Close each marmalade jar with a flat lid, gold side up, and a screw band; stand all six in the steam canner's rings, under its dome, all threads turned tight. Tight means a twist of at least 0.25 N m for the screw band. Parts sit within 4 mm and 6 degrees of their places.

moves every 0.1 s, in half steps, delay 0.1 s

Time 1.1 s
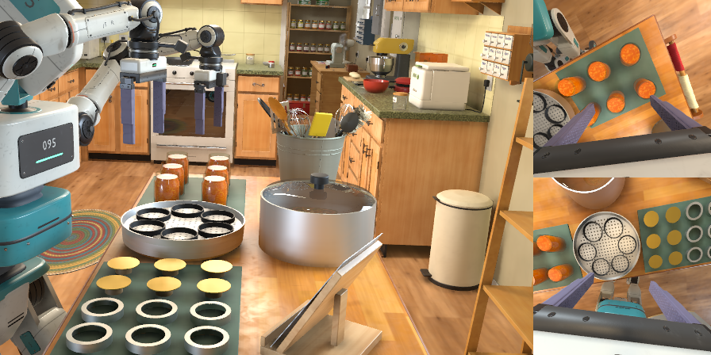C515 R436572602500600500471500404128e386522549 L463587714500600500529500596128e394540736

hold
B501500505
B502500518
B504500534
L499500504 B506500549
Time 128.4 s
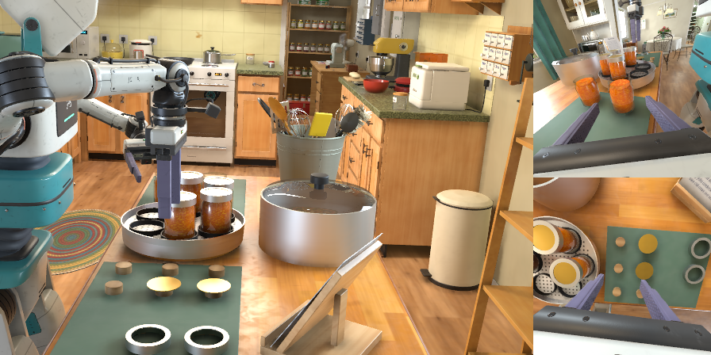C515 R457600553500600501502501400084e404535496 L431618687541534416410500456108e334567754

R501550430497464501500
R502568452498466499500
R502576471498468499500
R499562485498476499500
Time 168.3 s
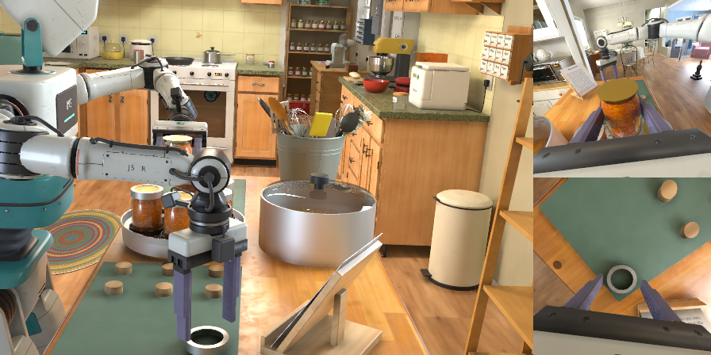C515 R483630491500600500570500572087e408556494 L455588598507534406400500493072e420549728

R502530501
R502516501
hold
hold
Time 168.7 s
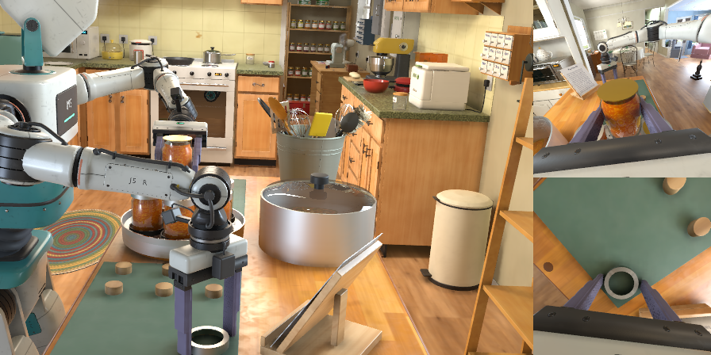C515 R483634491500600500570500572087e408558494 L455588598507534406400500493072e420549728

R498500499500500500460
R498500499500500500460
R500500500500500500460
hold
R500500500500500500460
R498500499500500500490
R498496499500498500490
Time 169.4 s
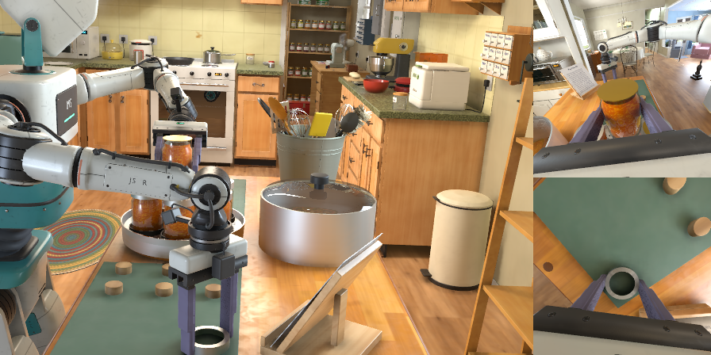C515 R483634491500600500570500572073e408558494 L455588598507534406400500493072e420549728

R500484500500494500490
R501468503500490500500
R497444514500482500500e498478499
R492426527500472500500e492472497
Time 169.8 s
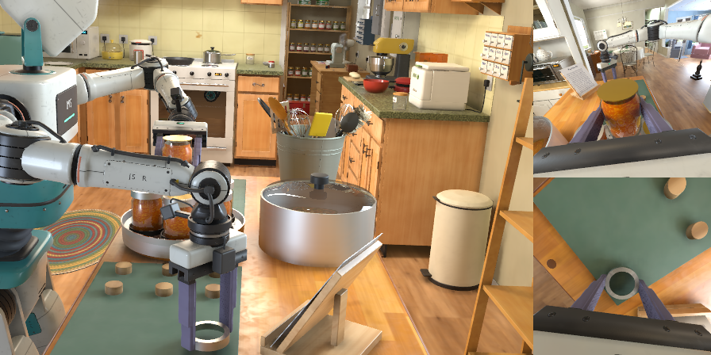C515 R483629491500600500565500576073e407555494 L455588598507534406400500493072e420549728

R486426550499468502500
R481436572499468502500
R479442582500468500500
R478444586502466501500
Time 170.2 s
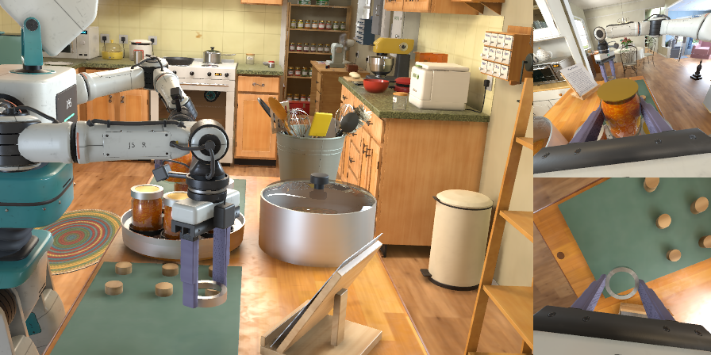C515 R480614504501600499545501589073e405551493 L455588598507534406400500493072e420549728

R477446587501466503500
R477448587501468503500e509478510
R479448588502468501500e512472513
R479446588502468501500e517472517
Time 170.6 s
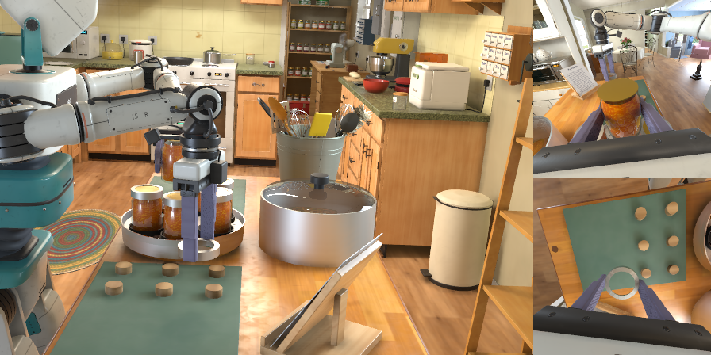C515 R475603521500600499523501597073e406548494 L455588598507534406400500493072e420549728

R477446587501468503500
R477448587501468503500
R479448588502468501500
R479446588502468501500
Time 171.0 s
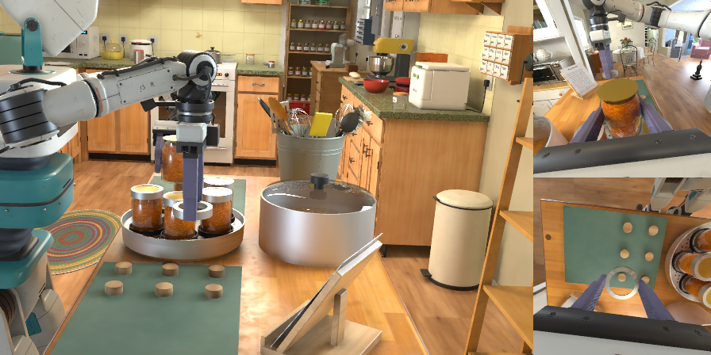C515 R470590543500600500495500600073e412541500 L455588598507534406400500493072e420549728

R477446587500466500500e527460537
R478448586500466500500
R478446586502468501500
R477448587502468501500
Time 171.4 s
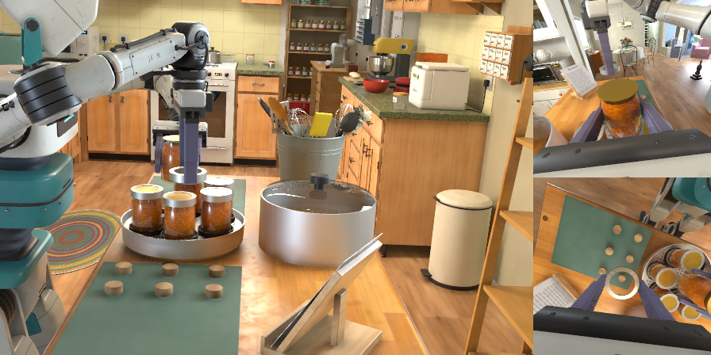C515 R465578562500600499470501595073e419532509 L454588598507534406400500493072e420549728

R479452590500468500500e529462557
R478458592500468500500e527462561
R477468596502466501500e527468563
R476480598502466501500e528476565
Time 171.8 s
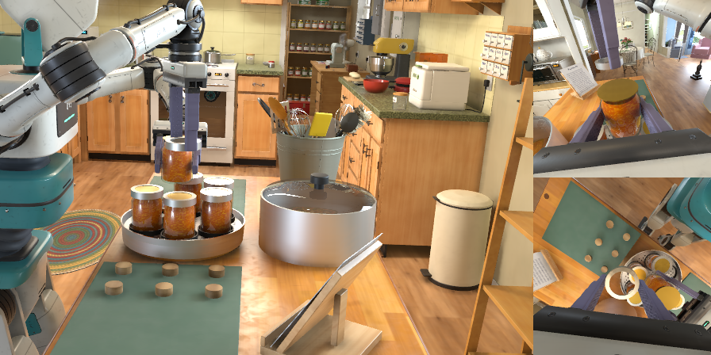C515 R461569579500600499450501587073e424526519 L455588598507534406400500493072e420549728

R477490596502468501500e526482564
R477500587500472500500e523486561
R484502564500478500500e516492546
R490502541502486501500
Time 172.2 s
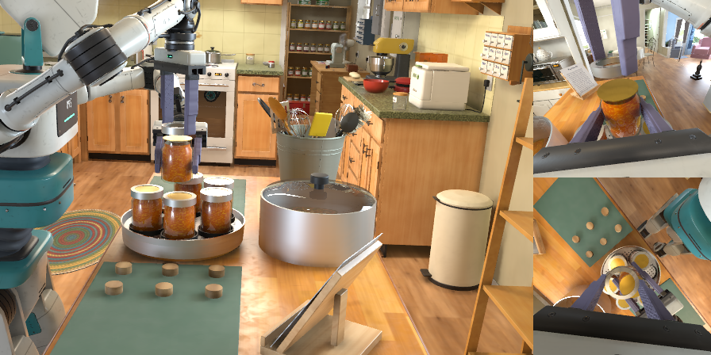C515 R455566600500600499430501572073e429521534 L455588598507534406400500493072e420549728

R496502518
hold
R500500500
hold
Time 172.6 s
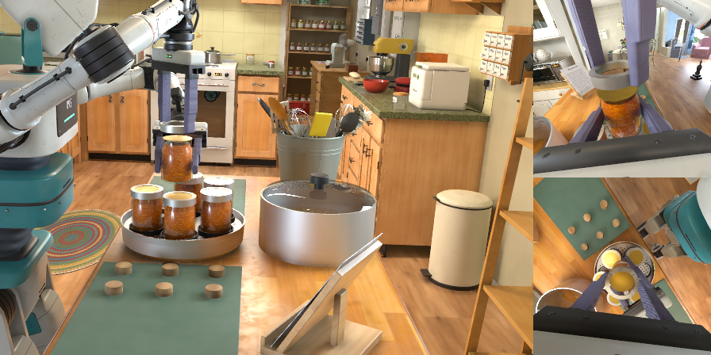C515 R454567606500600500426500567073e431521538 L455588598507534406400500493072e420549728

hold
R500502500500496500500
R500508500500492500500
R501514503500486500500
R501520504500480500500
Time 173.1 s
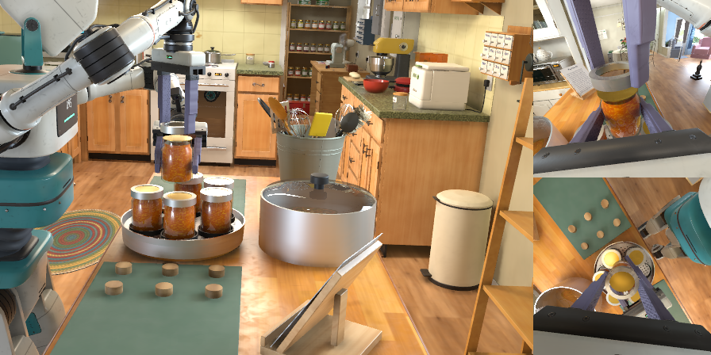C515 R454568606500600500423500564073e431522538 L455588598507534406400500493072e420549728

R499520502500480500500
R500518500501484498500
R500516500500490500500
R500514500500500500500
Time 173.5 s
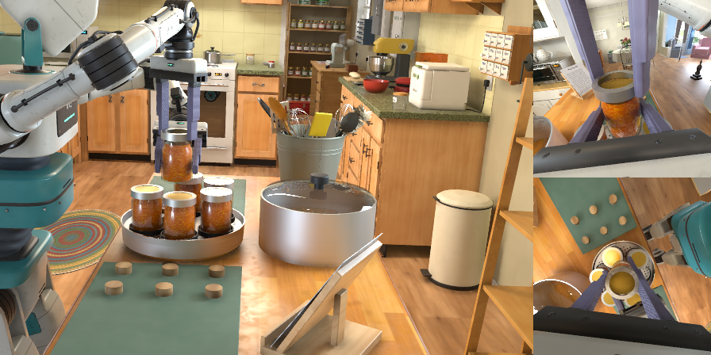C515 R454572606500600500415500553073e433525537 L455588598507534406400500493072e420549728

R499508502500526500500e494492498
R500504500500556500500e490484499
R497502501500582500500
R499502502500600500500e485478499
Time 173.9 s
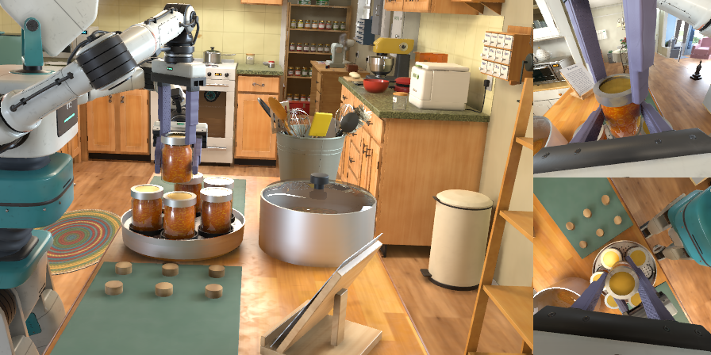C515 R454573606500600500428500569073e432523537 L454588598506534406400500493072e420550728

R499502502500608500500
R499502502502610501500e483476500
R497504501502608501500
R497502501502608501500e482474502
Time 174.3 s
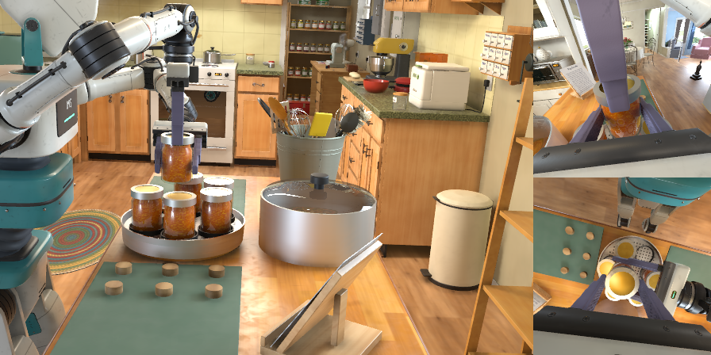C515 R454573606500600499509501600073e428517537 L455588598506534406400500493072e420549728

R499502502502608501500
R499502502502608501500e480474503
R499504502500608500500
R499502502500608500500e478472507
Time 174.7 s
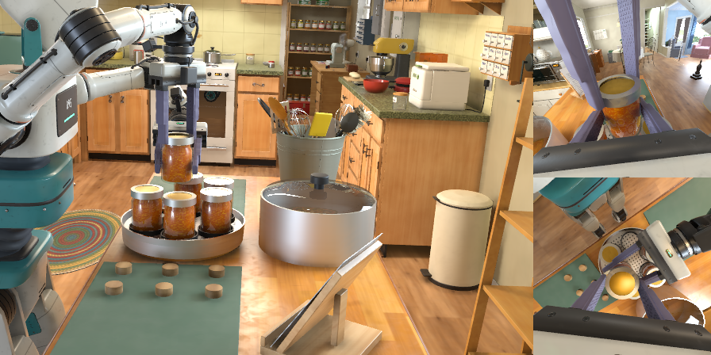C515 R454573606500600500572500569073e424513538 L455588598507534406400500493072e420549728

R499502502501608498500
R499502502501608498500e475472510
R499504502502606501500
R499502502502606501500
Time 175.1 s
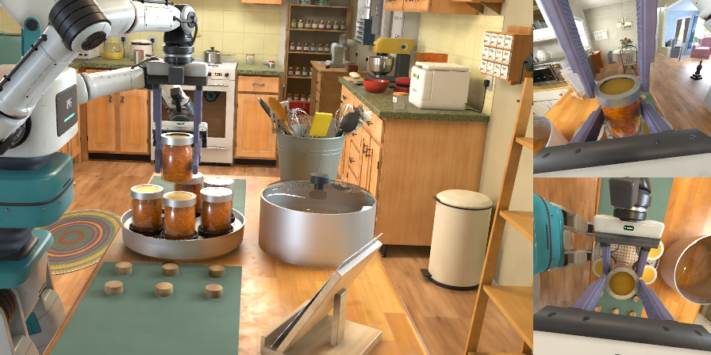C515 R454573606500600499600500493073e419507540 L455588598507534406400500493072e420550728

R499502502500608500500
R499502502500608500500e495496502
R499502502502606501500e504506495
R500502500502606501500e503504497
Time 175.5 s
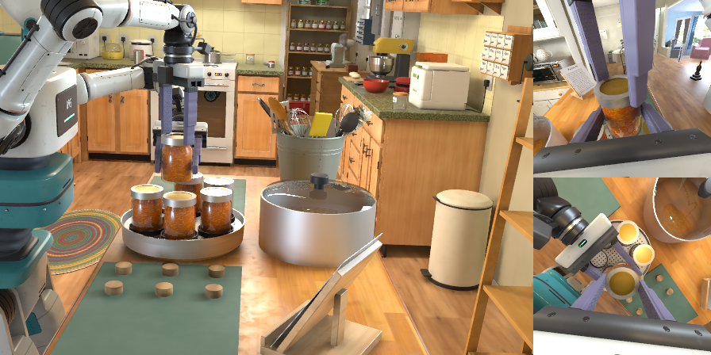C515 R454574606500600499563499422073e416503542 L454588598506534406400500493072e420550728

R499502502502608501500e501502496
R499502502502608501500e504504495
R499502502502608501500e501500498
R499502502502608501500e499500497
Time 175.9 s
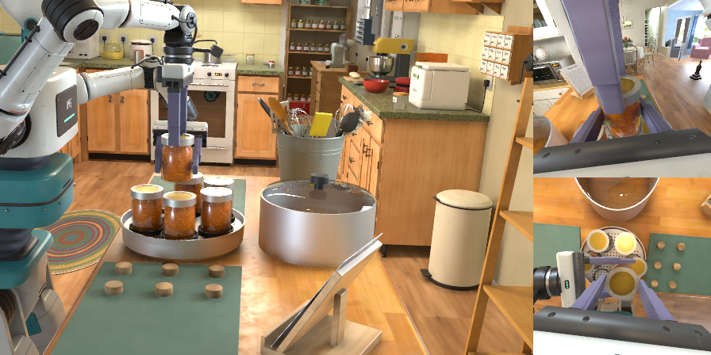C515 R454574606500600499475499403073e416503542 L455588598506535406400500493072e420549728

R499502502503606499500e501504496
R499500502503606499500e502506494
R499500502503608499500
R499500502503604499500
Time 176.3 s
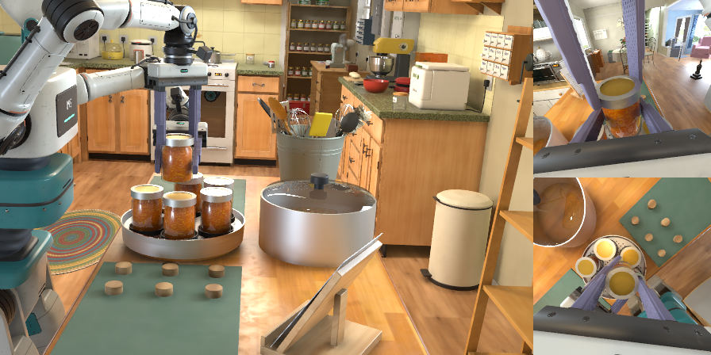C515 R454574606500600499412500452073e416503542 L455588598507534406400500493072e420549728

R499500502501588498500
R499500502500568500514
R500502500500538500500
hold
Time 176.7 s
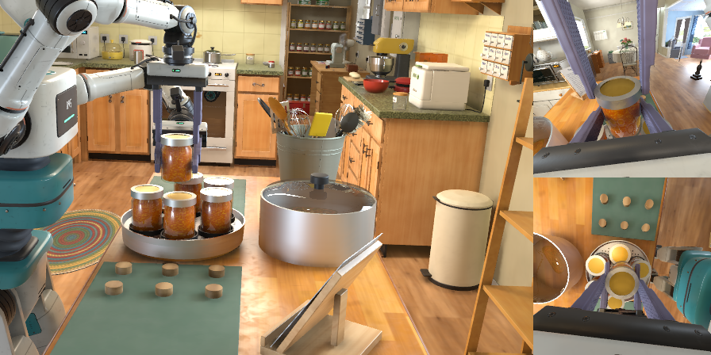C515 R454574606500600499401500511073e413500544 L454588598506534406400500493072e420550728

R500500500
hold
hold
R500500500500496500500
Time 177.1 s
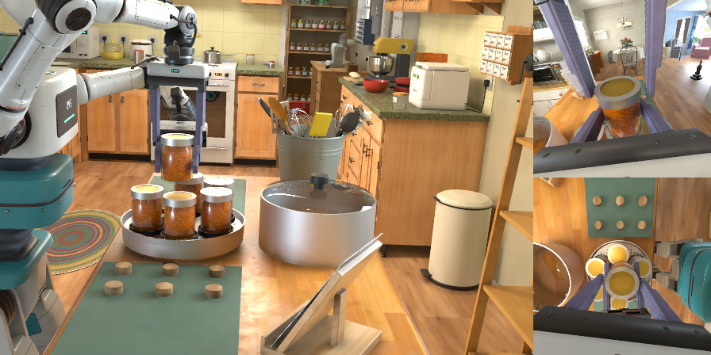C515 R454574606500600499401500513087e413500544 L455588598507534406400500493072e420550728

R500500500500476500500
R500500500500450500500
R498500499502424501500
R498500499500408500500e521522482
